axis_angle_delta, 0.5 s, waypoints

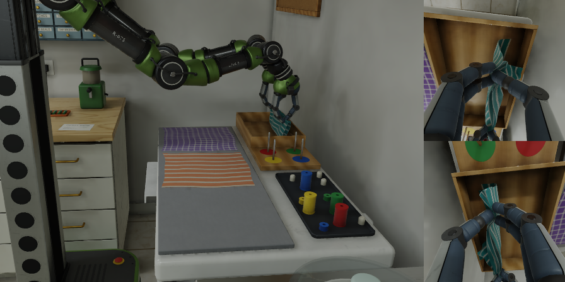R 772 -69 107, -1 0 -100, -100 1 1, 0, tips 0 -10 146, 12 5 147, -12 6 147. L 775 102 109, 0 0 -100, 100 0 0, 0, tips 0 4 140, 12 -6 144, -12 -6 143. Base. Camera 348 -1418 513, 12 93 -34, 99 -12 2

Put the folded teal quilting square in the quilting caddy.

right position: -2.9 0.0 -2.8; thumb: 0.0 3.5 -2.4; index: 0.0 -2.9 -1.8; middle: 0.0 -2.8 -1.7
left position: -2.9 0.1 -2.9; rotation: 0.10 1.00 0.02 0.3; thumb: 0.0 -2.1 -1.3; index: 0.0 1.9 -1.0; middle: 0.0 1.7 -0.9
base: 0.0 0.0 0.0
